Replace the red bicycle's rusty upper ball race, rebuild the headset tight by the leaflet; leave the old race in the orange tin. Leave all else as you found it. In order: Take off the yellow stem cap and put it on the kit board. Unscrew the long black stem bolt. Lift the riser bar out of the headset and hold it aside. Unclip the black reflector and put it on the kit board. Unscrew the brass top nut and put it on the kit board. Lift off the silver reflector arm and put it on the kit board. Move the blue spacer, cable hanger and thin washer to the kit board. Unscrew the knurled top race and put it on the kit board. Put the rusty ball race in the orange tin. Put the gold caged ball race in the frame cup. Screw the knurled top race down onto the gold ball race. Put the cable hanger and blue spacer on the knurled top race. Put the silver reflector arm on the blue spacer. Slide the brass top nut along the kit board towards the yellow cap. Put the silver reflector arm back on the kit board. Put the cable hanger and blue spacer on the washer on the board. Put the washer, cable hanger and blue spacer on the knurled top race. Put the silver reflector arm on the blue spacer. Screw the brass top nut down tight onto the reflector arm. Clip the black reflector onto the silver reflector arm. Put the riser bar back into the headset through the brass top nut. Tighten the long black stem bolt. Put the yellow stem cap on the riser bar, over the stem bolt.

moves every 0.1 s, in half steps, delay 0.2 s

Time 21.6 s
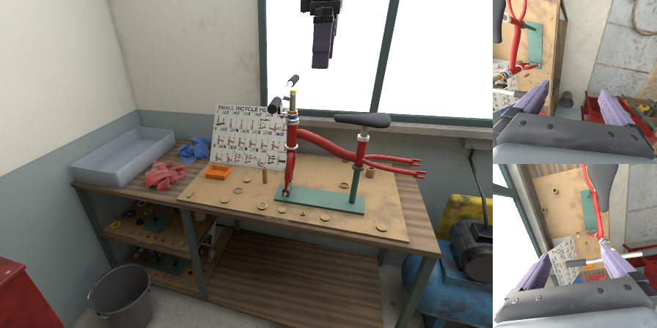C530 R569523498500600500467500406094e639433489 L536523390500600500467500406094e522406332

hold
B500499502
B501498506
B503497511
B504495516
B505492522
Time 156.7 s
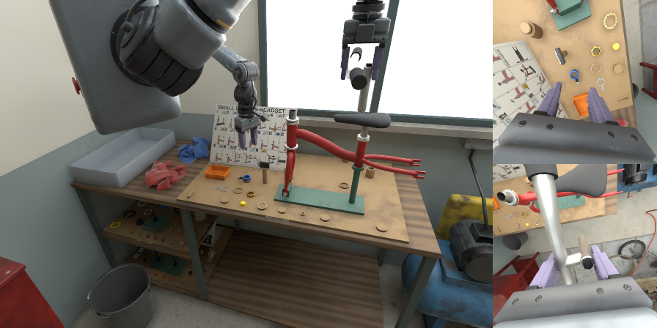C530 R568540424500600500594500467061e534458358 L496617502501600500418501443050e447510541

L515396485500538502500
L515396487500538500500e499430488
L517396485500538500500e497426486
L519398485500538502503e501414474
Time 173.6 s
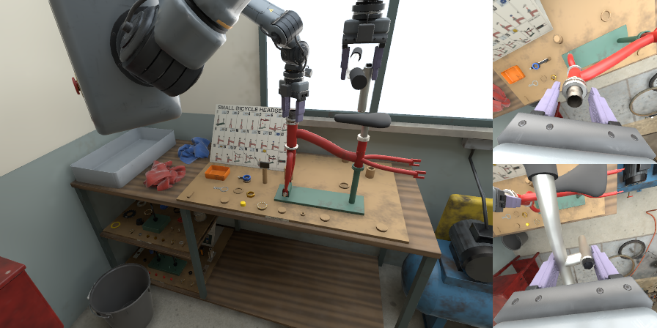C530 R568540424500600500594500467061e534458358 L536585475500600500542500409055e474478502

L502500500500606500500e502502498
L500500500500606500500e500504502
L500498500500606500500e500498498
L500498500500606500500e500498498
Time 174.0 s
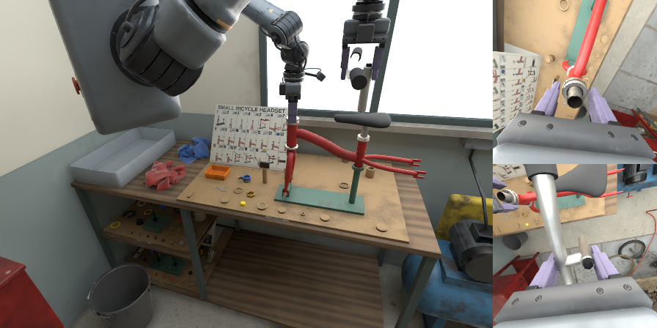C530 R568540424500600500594500467061e534458358 L536585475500600500463500407055e474478501

L502500500500606500500e500500500
L500502500500606500500e500500500
L500500500500606500500e500500500
L500500500500606500500e500502502
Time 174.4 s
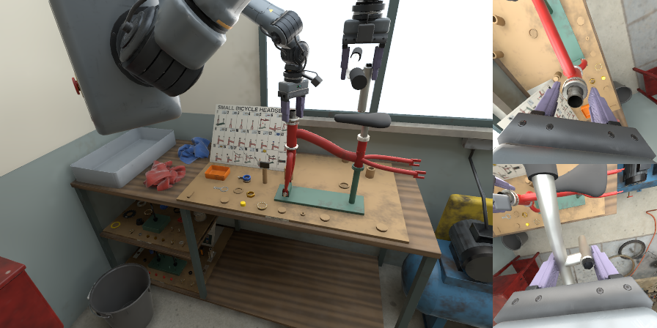C530 R568540424500600500594500467061e534458358 L536585475500600500407500462055e474477501

L502500500500606500500
L502500500500598500500
L500498498500562500500
L500498500
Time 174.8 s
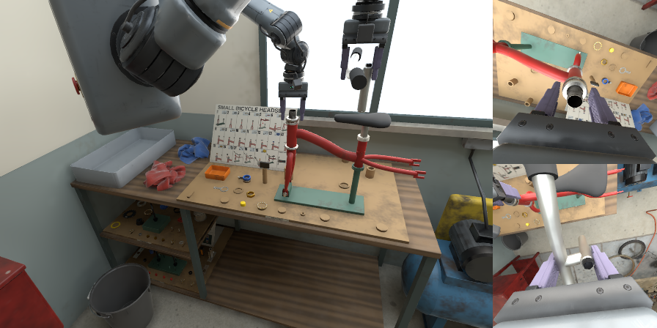C530 R568540424500600500594500467061e534458358 L536585475500600500408500539055e474475499

hold
L502500500500500500460
L500500500500500500460
L500500500500500500460
hold
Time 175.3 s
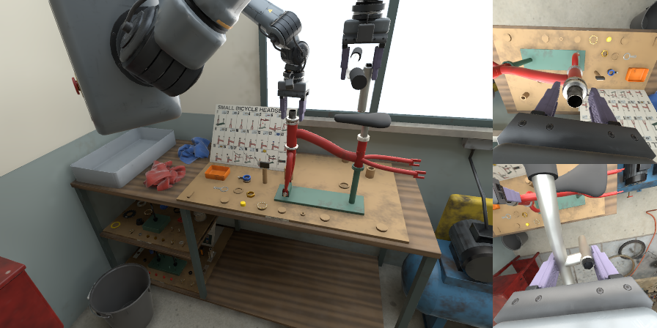C530 R568540424500600500594500467061e534458358 L536585475500600500412500548055e474474498

hold
L500500500500498500490
L500500500500498500490
L500500500500500500490
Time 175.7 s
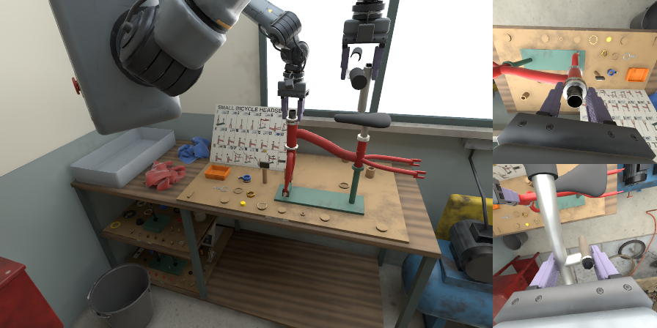C530 R568540424500600500594500467061e534458358 L536585475500600500412500547045e474474498

hold
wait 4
L500500500500484500500
L500500500500464500500
L500500500500436500500
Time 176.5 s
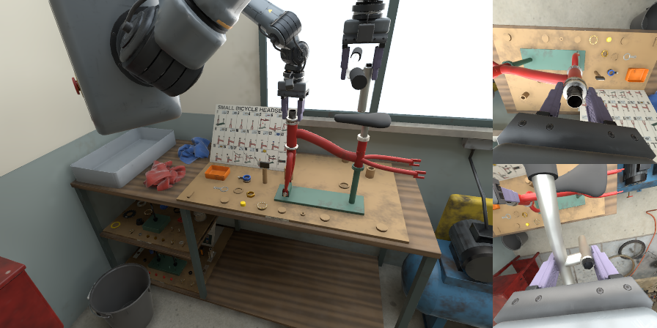C530 R568540424500600500594500467061e534458358 L536585475500600500410500543045e474475499

L500500500500410500500
L502500500500400500500
L500500500500398500500
L500500500500396500500
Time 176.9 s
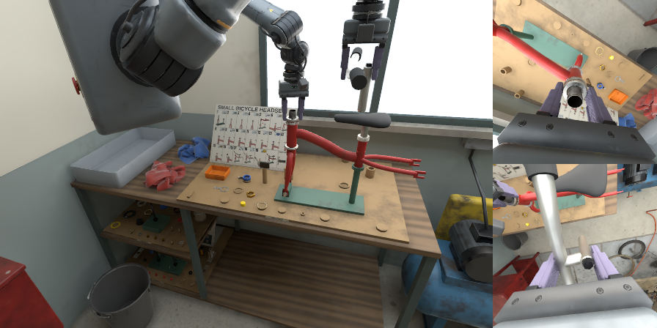C530 R568540424500600500594500467061e534458358 L536585475500600500401500483045e474480503

L500500500500396500500
L502500500500396500500
L502500500500396500500
L502500500500396498500
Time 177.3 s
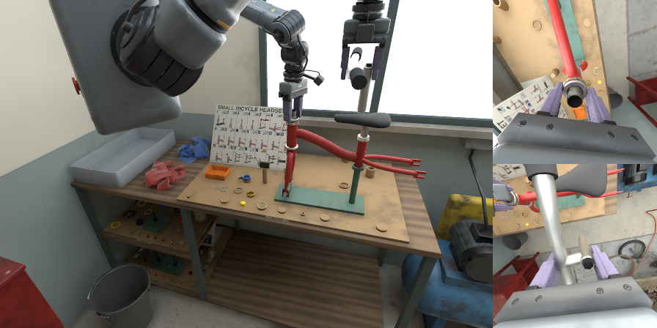C530 R568540424500600500594500467061e534458358 L536585475500600500442500418045e475486507

L500500500500396500500
L500500500500398500500e500512506
L500500500500398500500e500502502
L502500500500396500500e500496498
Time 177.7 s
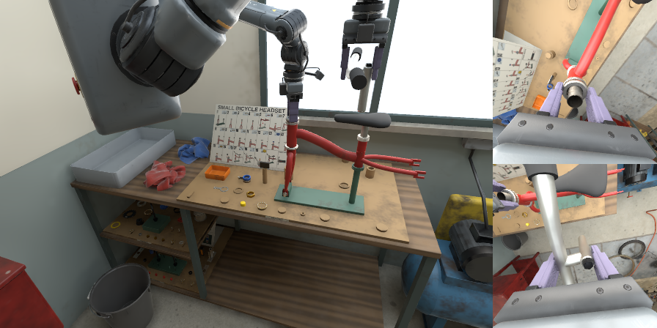C530 R568540424500600500594500467061e534458358 L536585475500600500517500401045e475491510

L502500500500396500500
L500500500500396500500e500500500
L500500500500396500500e500494498
L500500500500398500500e500496498
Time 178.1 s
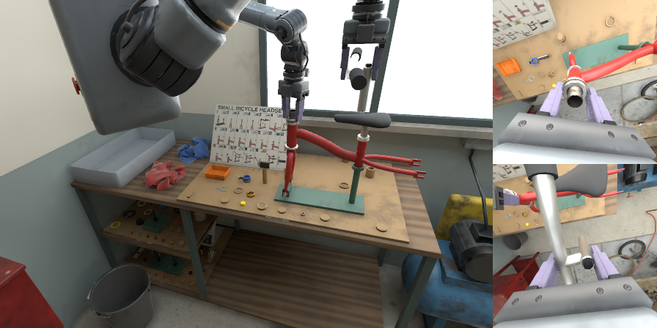C530 R568540424500600500594500467061e534458358 L536584475500600500582500443045e475491510

L500498500500396500500e500502500
L500498500500396500500e500500500
L502498500500396500500e500496498
L502498500500396500500e502500498
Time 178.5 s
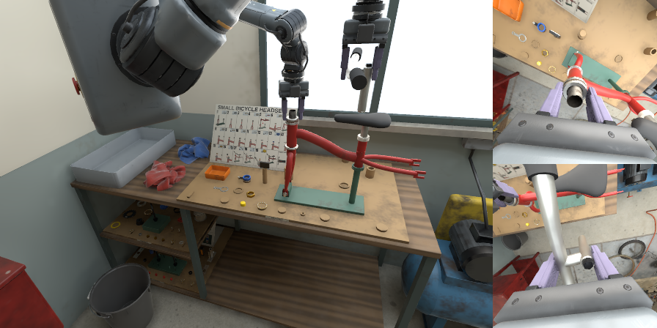C530 R568540424500600500594500467061e533458358 L536584475500600500598500518045e475491510

L500498500500396500500e500500500
L500498500500396500500e500500500
L500498500500398500500e500496498
L500498500500396500500e500500500
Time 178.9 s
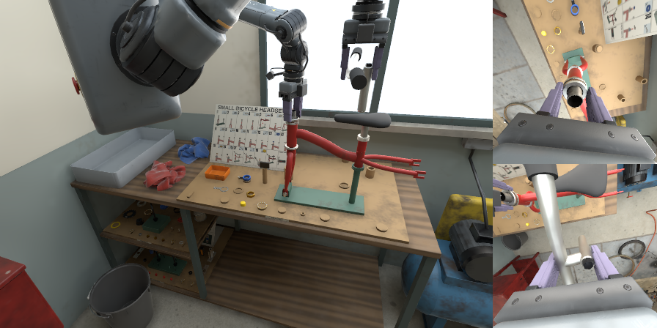C530 R568540424500600500594500467061e534458358 L536584475500600500557500582045e475491510

L500498500500396500500e500500500
L500498500500396500500e500504502
L500498500500404500510
L500498500500440500509
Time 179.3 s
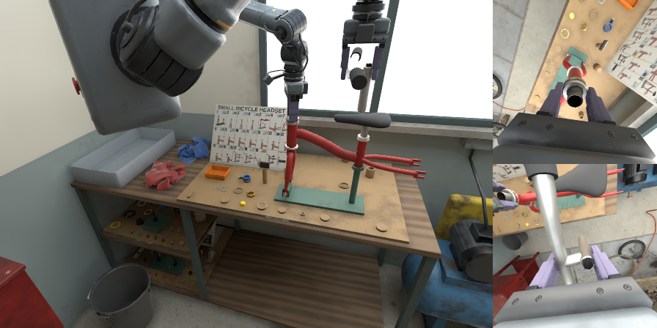C530 R568540424500600500594500467061e534458358 L536584475500600500482500598045e475491510

hold
L502500500
L502502500500508500500
L500500500500544500500
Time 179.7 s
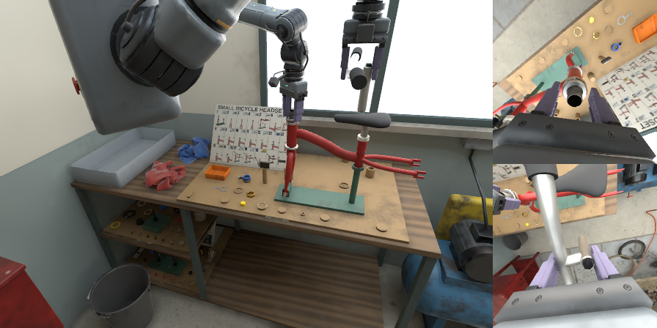C530 R568540424500600500594500467061e534458358 L536584475500600500457500590054e475493511

L500500500500584500500e498472490
L500500500500604500500
L500500500500606500500
L500500500500606500500
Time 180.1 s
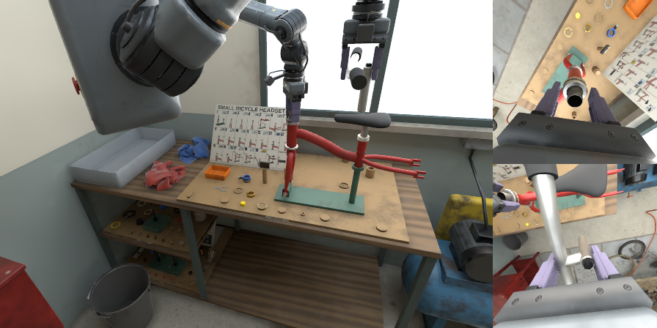C530 R568540424500600500594500467061e534458358 L536584475500600500508500600054e475489509

L502498500500606500500e499468482
L502498500500606500500
L502498500500606500500
L500500500500606500500
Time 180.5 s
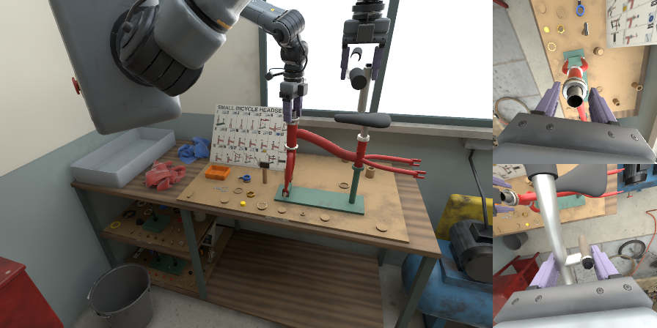C530 R568540424500600500594500467061e534458358 L536584475500600500578500563054e474483506

L500500500500606500500e499468476
L500500500500606500500e499476482
L502498500500606500500e498490492
L500500500500606500500e498498500
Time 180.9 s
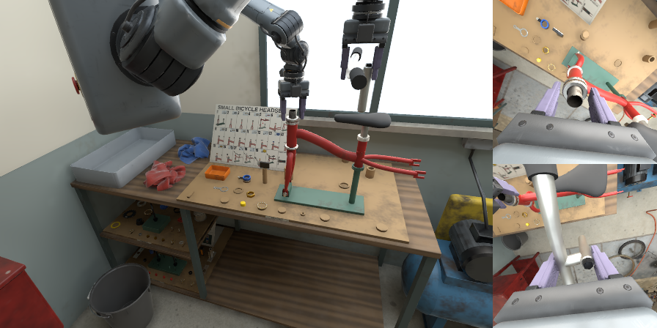C530 R568540424500600500594499467061e534458358 L536584475500600500599500487054e474477502

L500500500500606500500e500504504
L502500500500606500500
L502500500500606500500e498496498
L500498500500606500500e498502504
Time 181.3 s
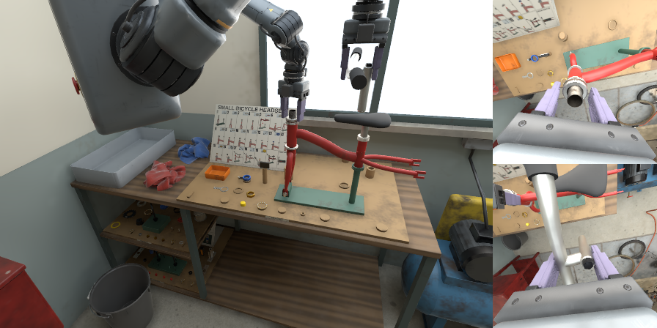C530 R568540424500600500594500467061e534458358 L536584475500600500559500419054e474477501

L500500500500606500500e500504506
L502500502500606500500e500500502
L502500500498606500500e500498500
L500500500500606500500e498498500
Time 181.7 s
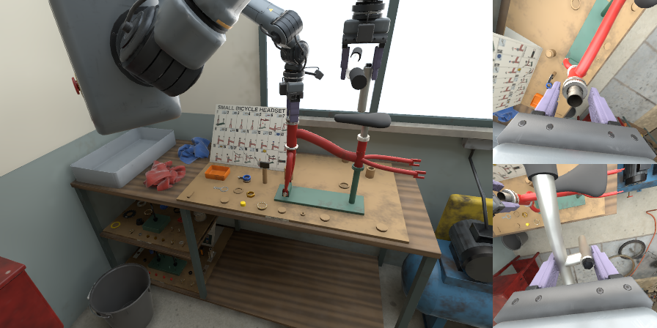C530 R568540424500600500594499467061e534458358 L536584475500600500483500402054e474477501

L500498500500606500500e498496498
L500500500500606500500e500500500
L502500500500606500500e500502502
L500500500500606500500e500502502
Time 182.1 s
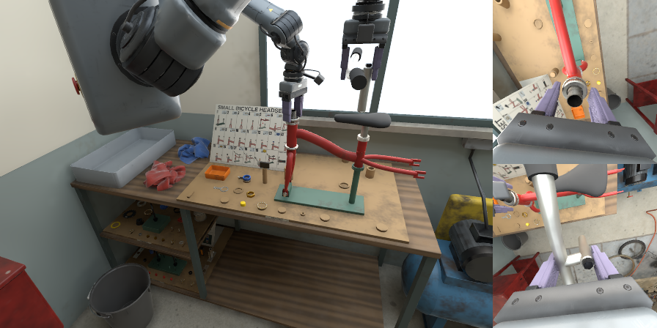C530 R568540424500600500594500467061e534458358 L536584475500600500417500444054e474477501

L500500500500606500500e500498498
L500500500500606500500
L500500500500598500500
L502498500500562500500
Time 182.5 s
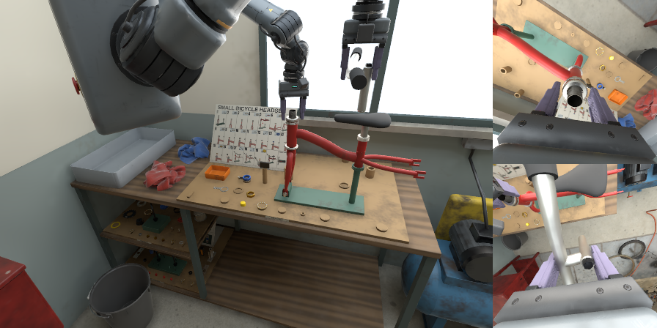C530 R568540424500600500594500467061e534458358 L536584475500600500402500522054e474476500

L502498500
hold
L500500500500500500460
L500500500500500500460
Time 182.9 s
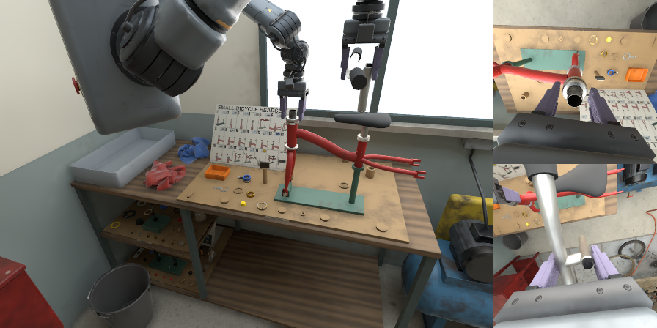C530 R568540424500600500594500467061e534458358 L536584475500600500412500547054e474474498

L502500500500500500460
hold
hold
L500500500500500500460
L500500500500500500490
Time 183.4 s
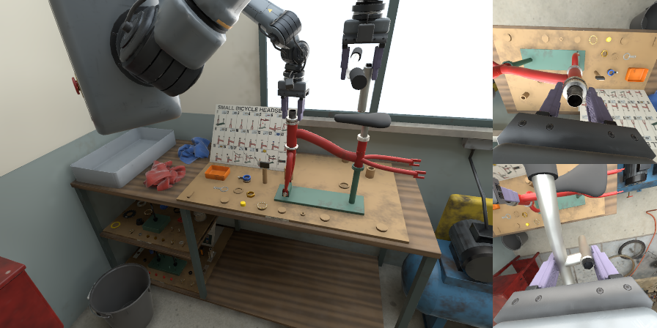C530 R568540424500600500594500467061e534458358 L536584475500600500412500548045e474474498

L500500500500500500490
L500500500500500500490
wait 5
L500500500500484500500
L500500500500464500500
L500500500500436500500
L500500500500410500500
